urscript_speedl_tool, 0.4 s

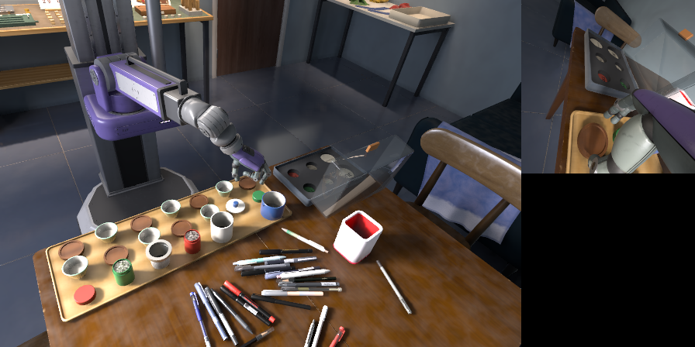R 32 645 738, 0 100 0, 100 0 4, 60, tips 15 10 122, 24 85 123, 6 85 123, -9 31 78, -18 32 71. Base. Camera 682, 7 64 76, 99 -10 0

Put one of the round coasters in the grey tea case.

speedl(in_tool([0.012, 0.001, 0.016, 0.00, 0.00, 0.00]), a=5)
rq_move(91)
set_thumb([0.000, 0.000, 0.000])
set_index([0.000, 0.000, 0.000])
set_middle([0.000, 0.000, 0.000])
set_ring([0.000, 0.000, 0.000])
set_little([0.000, 0.000, 0.000])
set_base([0.000, 0.000, 0.000])
